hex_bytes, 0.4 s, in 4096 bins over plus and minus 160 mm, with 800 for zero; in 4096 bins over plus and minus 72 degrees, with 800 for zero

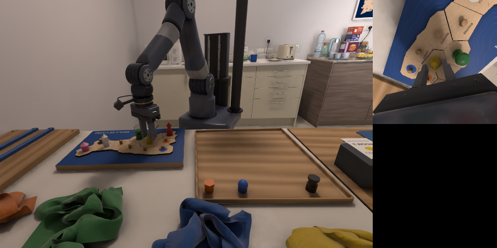R -155 308 611, 0 100 0, -74 0 67, 37. Base. Camera 1170, -2 40 92, 100 4 0

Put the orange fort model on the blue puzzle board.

83A60764D7FE7FF79FA0C800800800
